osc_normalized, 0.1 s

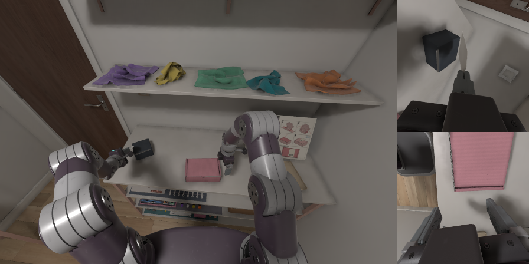R 482 -156 149, -1 -1 -100, 99 15 -1, 92. L 565 412 193, 89 4 -46, 44 25 87, 0. Base. Camera 32 0 859, 71 -1 -70, -1 -100 0

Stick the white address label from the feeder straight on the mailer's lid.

[-0.013, -0.001, 0.006, 0.000, -0.006, 0.000, -0.96, -0.013, -0.001, 0.008, 0.000, -0.006, 0.000, 1.00, 0.000, 0.000, 0.000]
